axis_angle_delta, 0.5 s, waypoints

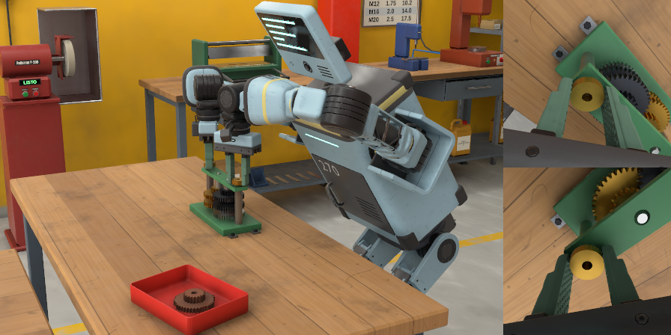R 477 -95 137, 0 1 -100, 45 90 1, 31. L 479 89 139, -1 0 -100, 53 -85 -1, 30. Base. Camera 1216 1617 643, -44 -86 -27, -89 45 0

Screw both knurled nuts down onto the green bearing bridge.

right position: 0.1 -0.1 0.0; rotation: 0.00 0.00 -1.00 61.6; gripper: 0.0
left position: 0.0 0.0 -0.1; rotation: -0.01 0.01 -1.00 61.5; gripper: 0.1
base: 0.0 0.0 0.0
